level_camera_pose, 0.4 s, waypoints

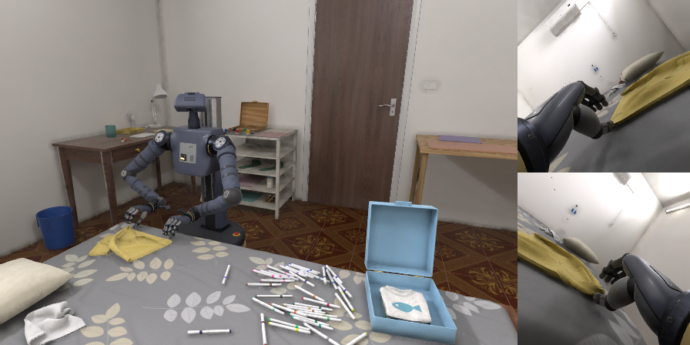R -695 750 1602, -38 64 -66, -31 -76 -56, 31, tips 15 24 125, 21 70 125, 4 70 125, -12 70 122, -28 72 109. L -463 750 1471, -37 65 -66, 32 76 56, 31, tips 15 -24 124, 21 -69 125, 4 -70 125, -13 -70 122, -28 -73 109. Base. Camera 791, 0 28 96, 100 0 0
R326688650462564434469424444031t500500500i500500500m500500500r500500500l500500500 L384688618463565434532576556031t500500500i500500500m500500500r500500500l500500500 B500500500

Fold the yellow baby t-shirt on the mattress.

R329681655465570438466429438031r500499500l500501500 L387681622465570438535571561030i500501500m500501500r500501500
